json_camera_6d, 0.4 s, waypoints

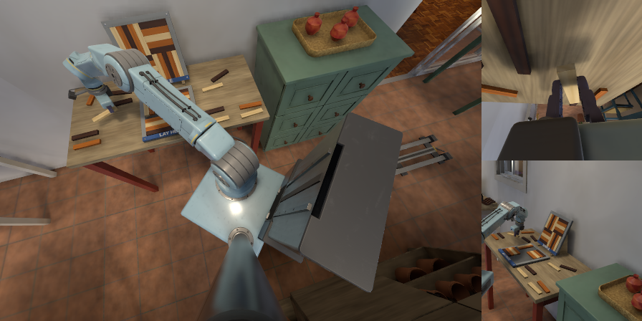R -636 -259 772, -19 49 85, 65 71 -26, 22. Camera 685, 0 -37 -93
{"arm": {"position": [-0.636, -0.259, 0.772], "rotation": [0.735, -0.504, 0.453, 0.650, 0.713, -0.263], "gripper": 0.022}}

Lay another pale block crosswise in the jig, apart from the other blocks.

{"arm": {"position": [-0.473, -0.275, 0.753], "rotation": [0.356, -0.775, 0.522, 0.932, 0.339, -0.132], "gripper": 0.000}}
